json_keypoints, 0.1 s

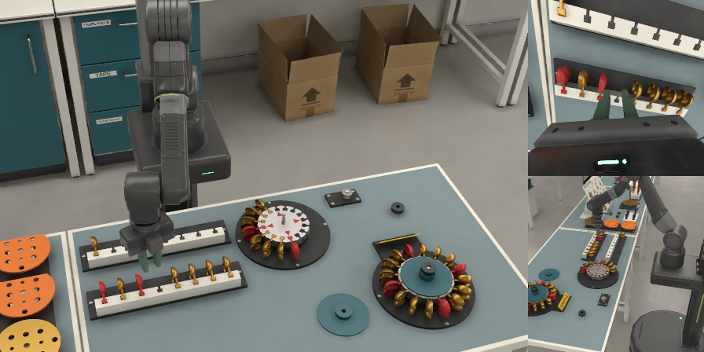R 569 -161 81, 0 1 -100, -31 95 1, 21. Base. Camera 1700 -256 1313, -72 23 -65, 27 96 3
{"arm": {"points": [568.1, -162.3, 201.4, 574.9, -180.6, 81.2, 562.2, -142.1, 81.5]}, "base": [0.0, 0.0, 0.000]}

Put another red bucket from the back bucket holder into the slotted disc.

{"arm": {"points": [568.1, -189.2, 181.9, 569.5, -209.5, 61.9, 567.2, -169.0, 61.9]}}
